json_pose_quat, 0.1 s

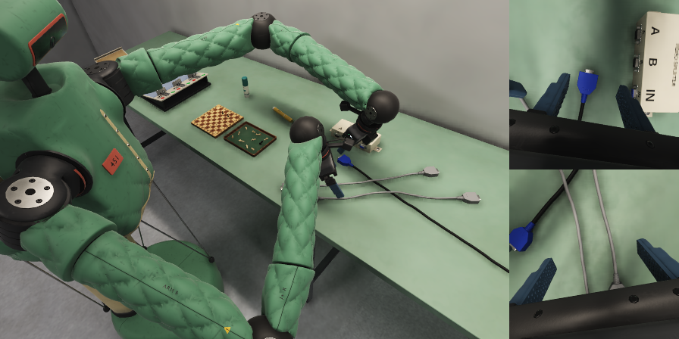R 761 -9 866, 42 -1 -91, -1 -100 0, 110. L 830 123 878, -23 33 -91, 82 58 0, 64. Camera 582 -630 1577, -7 70 -71, 99 -2 -11
{"right": {"position": [0.761, -0.009, 0.866], "rotation": [0.001, 0.976, -0.007, 0.218], "gripper": 0.110}, "left": {"position": [0.830, 0.123, 0.878], "rotation": [0.185, -0.451, -0.868, -0.096], "gripper": 0.064}}

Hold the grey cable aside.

{"right": {"position": [0.767, -0.009, 0.854], "rotation": [0.002, 0.976, -0.011, 0.217], "gripper": 0.105}, "left": {"position": [0.830, 0.123, 0.877]}}
